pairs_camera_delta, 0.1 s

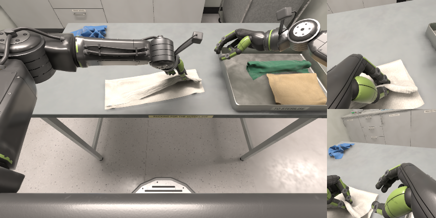R 207 -199 569, -73 47 50, -20 -84 50, 25, tips 15 27 125, 23 67 126, 6 67 125, -10 40 66, -21 39 60. L 77 -129 617, 47 51 73, 20 74 -64, 0, tips 15 -39 125, 25 -52 126, 8 -51 125, -10 -40 60, -21 -39 55. Base. Head 0 58. Camera 1325, 0 -53 -85

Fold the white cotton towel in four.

R: position x=+0 y=+0 z=+0 grip=+1 thumb thumb_x=+0 thumb_y=+0 thumb_z=+0 index index_x=+0 index_y=-1 index_z=+0 middle middle_x=+0 middle_y=+0 middle_z=+0 ring ring_x=+0 ring_y=+1 ring_z=+0 little little_x=-1 little_y=+0 little_z=+0 | L: position x=-1 y=-12 z=-5 rotation rx=-5.0 ry=+0.0 rz=+0.0 grip=+1 thumb thumb_x=+3 thumb_y=-25 thumb_z=-11 index index_x=-4 index_y=+13 index_z=-5 middle middle_x=-3 middle_y=+11 middle_z=-6 ring ring_x=+0 ring_y=-1 ring_z=-3 little little_x=+0 little_y=+0 little_z=-2 | base forward=+0 left=+0 turn_left=+0.0 | head pan=+0.0 tilt=-0.1
